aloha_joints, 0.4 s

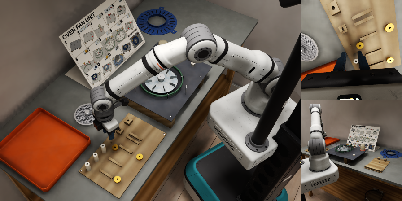R joints -72 49 76 0 55 154, 261 617 91, 0 -1 -100, -99 -13 0, 31. Torso joints 493. Base. Camera -401 826 1170, 52 -32 -79, -52 -85 0
[-1.256, 0.854, 1.330, -0.001, 0.967, 2.695, 0.28, 0.493, 0.000, 0.000, 0.000]

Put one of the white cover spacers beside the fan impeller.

[-1.293, 0.946, 1.181, 0.002, 1.020, 2.731, 0.28, 0.493, 0.000, 0.000, 0.001]
